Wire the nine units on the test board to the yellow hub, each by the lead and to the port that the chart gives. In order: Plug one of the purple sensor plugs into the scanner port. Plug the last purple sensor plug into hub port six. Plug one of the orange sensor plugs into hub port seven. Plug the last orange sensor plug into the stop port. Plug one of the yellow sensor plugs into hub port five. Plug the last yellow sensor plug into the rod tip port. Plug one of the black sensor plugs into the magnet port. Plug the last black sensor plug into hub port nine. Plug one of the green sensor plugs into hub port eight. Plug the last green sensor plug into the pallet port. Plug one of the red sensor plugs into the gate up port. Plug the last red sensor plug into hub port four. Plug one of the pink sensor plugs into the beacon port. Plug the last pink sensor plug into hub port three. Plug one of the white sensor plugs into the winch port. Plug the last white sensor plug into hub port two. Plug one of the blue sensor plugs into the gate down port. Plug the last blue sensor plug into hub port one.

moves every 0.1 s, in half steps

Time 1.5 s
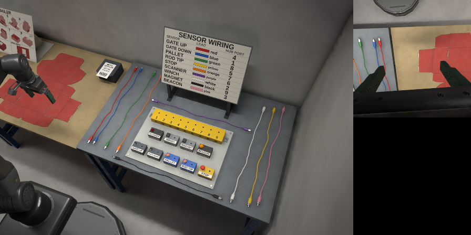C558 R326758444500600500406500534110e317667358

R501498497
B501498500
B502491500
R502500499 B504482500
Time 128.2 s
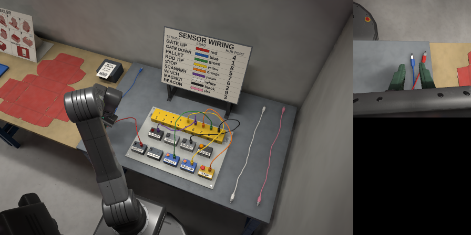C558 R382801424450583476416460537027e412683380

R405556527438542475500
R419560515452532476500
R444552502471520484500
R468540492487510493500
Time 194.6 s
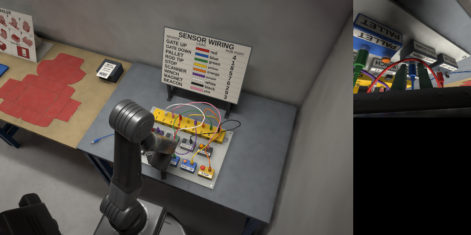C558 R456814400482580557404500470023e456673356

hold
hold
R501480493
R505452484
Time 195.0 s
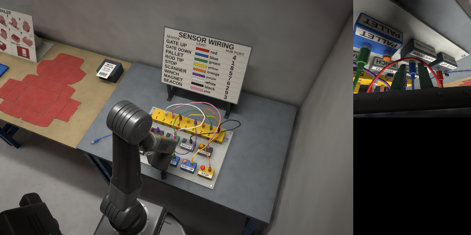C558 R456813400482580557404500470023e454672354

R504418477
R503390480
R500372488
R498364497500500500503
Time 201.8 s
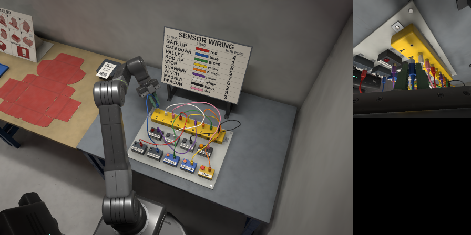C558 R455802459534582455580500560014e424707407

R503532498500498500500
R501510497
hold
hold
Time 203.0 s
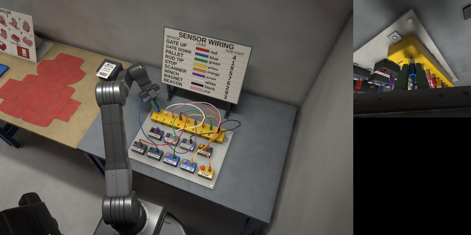C558 R455810459535582455580500561014e424711410

R501520497
R502522499
hold
hold
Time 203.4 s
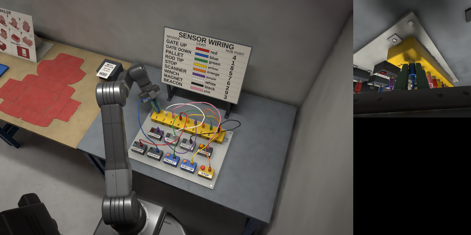C558 R455812459535582454580500560014e423713411

R501504497
R501498497
R501496497
hold
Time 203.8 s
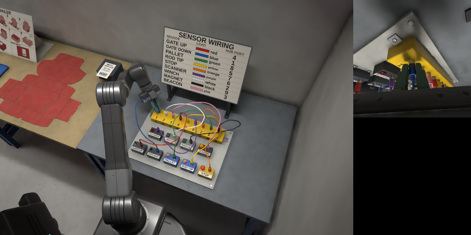C558 R455812459534582454580500560014e424712410

hold
R502496499502500499510
hold
R502496499500500500500
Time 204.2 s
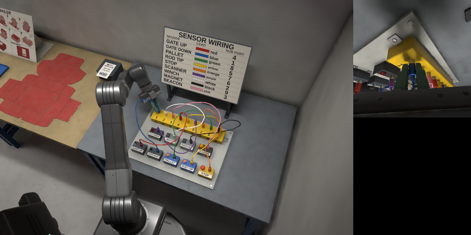C558 R455812459534582455580500560014e424711410

hold
R501498497
hold
R494484506
R487458521
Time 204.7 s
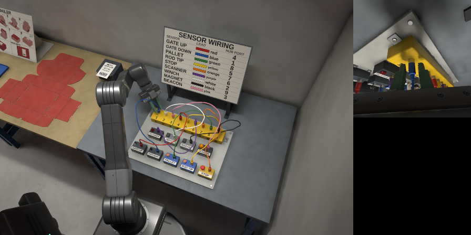C558 R455810460534582455580500560024e423711410

R477428538506494503500
R474402551517482509500
R477382549526464513500
R483372535529448516500
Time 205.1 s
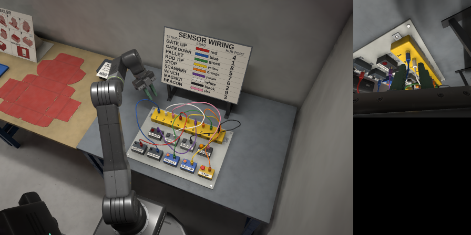C558 R450791470535588468571497571024e421703404

R485366515521444518536
R487362501505450513500
R490368494493464508540
R493376495493480504540
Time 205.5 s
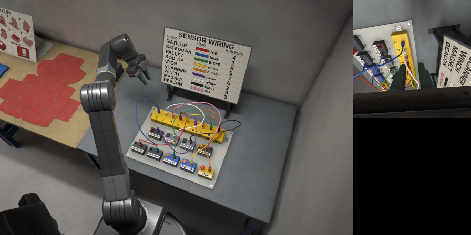C558 R446763471533593487542498591024e421689389

R497396495497492502540
R500422496498498501540
R501452497498502501540
R503480496500502500540
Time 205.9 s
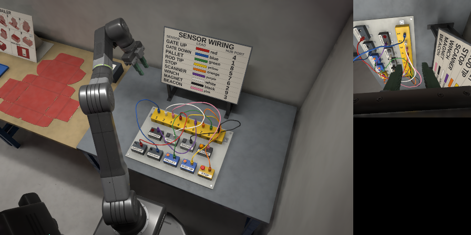C558 R446746471533594486539500592049e421687387

R503496496500500500540
R501498497500500500540
R501498497500500500540
R501500497500500500534
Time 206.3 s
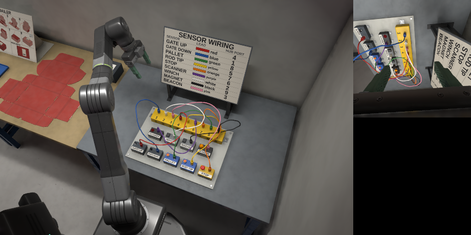C558 R446745471533594486539500592098e421687387

hold
hold
hold
hold
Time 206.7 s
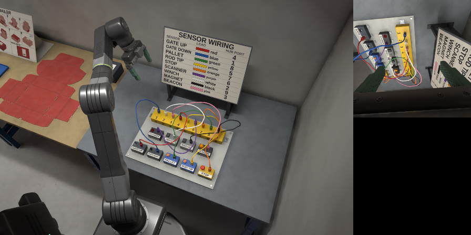C558 R446745471533594486539500592110e421687387

hold
hold
hold
hold
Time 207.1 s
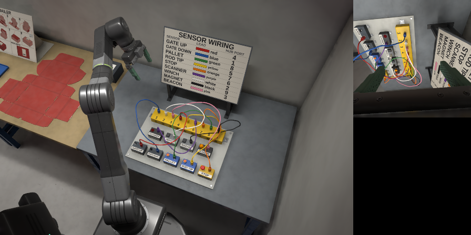C558 R446745471533594486539500592110e421687387

hold
hold
hold
hold
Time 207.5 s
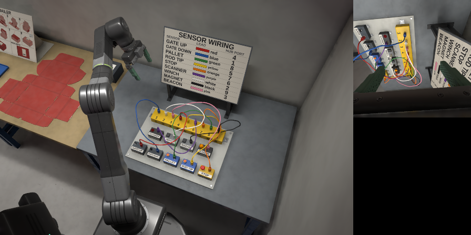C558 R446745471533594486539500592110e421687387

done
